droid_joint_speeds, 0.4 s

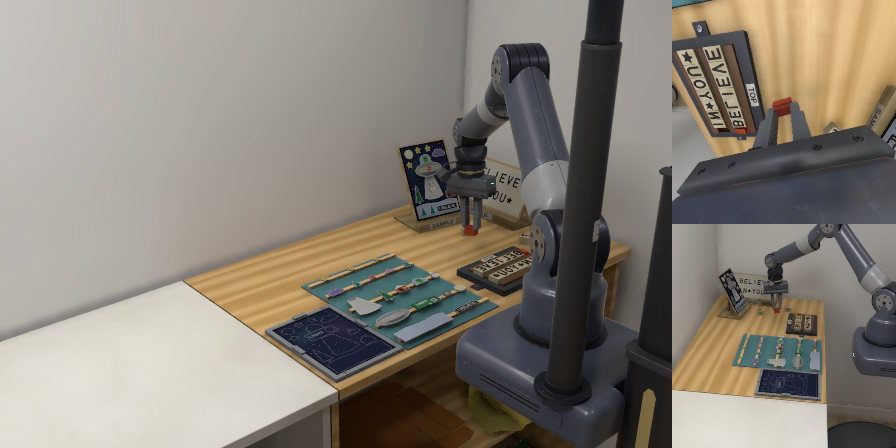R joints 29 54 68 -2 63 50, 517 -265 84, -9 1 -100, 98 19 -9, 20. Torso joints 516. Base. Camera -676 1090 844, 72 -57 -39, -62 -78 -1

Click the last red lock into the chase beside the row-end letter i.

[0.39, -0.20, 0.41, -0.17, -0.13, 0.00, 0.90, 0.000, 0.000, 0.000, 0.000]
